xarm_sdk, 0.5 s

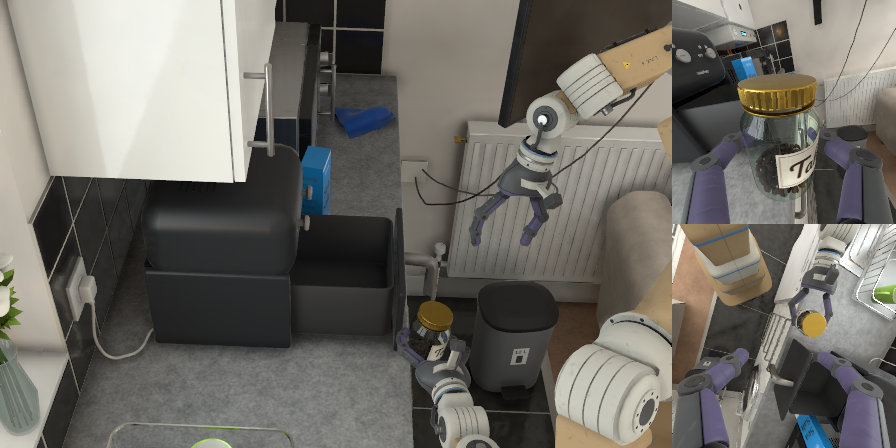R 385 -6 336, 4 25 -97, 42 87 25, 81, tips 0 -50 146, 0 48 147. L 428 105 140, 81 -56 -18, -59 -79 -18, 58, tips 0 35 145, 0 -39 146. Camera -174 931 1256, 54 -53 -65, -68 -73 2
right.set_servo_cartesian([384.9, -6.0, 336.2, 165.6, -3.9, 155.3])
right.set_gripper_position(545)
right.move_thumb(0.0, -49.6, 146.0)
right.move_index(0.0, 47.8, 146.8)
left.set_servo_cartesian([428.1, 105.0, 139.7, -133.9, -75.3, -82.1])
left.set_gripper_position(392)
left.move_thumb(0.0, 35.4, 145.0)
left.move_index(0.0, -39.3, 146.1)

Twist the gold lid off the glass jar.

right.set_servo_cartesian([382.0, 30.0, 279.0, 161.0, -6.3, 147.2])
right.set_gripper_position(552)
right.move_thumb(0.0, -50.4, 146.2)
right.move_index(0.0, 48.8, 146.6)
left.set_servo_cartesian([393.5, 76.9, 167.2, -120.9, -69.0, -88.1])
left.set_gripper_position(291)
left.move_thumb(0.0, 7.8, 136.6)
left.move_index(0.0, 3.2, 132.2)
